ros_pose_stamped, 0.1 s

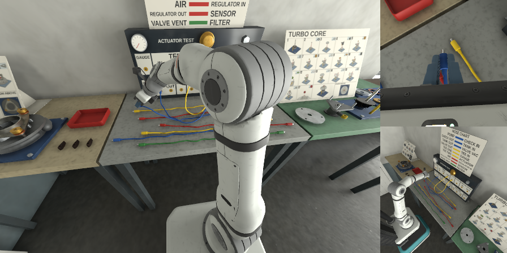R 567 316 926, 31 61 -73, 89 -46 0, 12. Base. Camera 5 139 1278, 72 -10 -69, -14 -99 0
pose: {position: {x: 0.5666, y: 0.3160, z: 0.9259}, orientation: {x: -0.794, y: -0.483, z: -0.315, w: 0.194}}
gripper: {position: 0.0123}
base: {forward: 0.0000, left: 0.0000, turn_left: 0.000}

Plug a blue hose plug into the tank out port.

pose: {position: {x: 0.5772, y: 0.2898, z: 0.9283}, orientation: {x: -0.830, y: -0.418, z: -0.329, w: 0.168}}
gripper: {position: 0.0000}
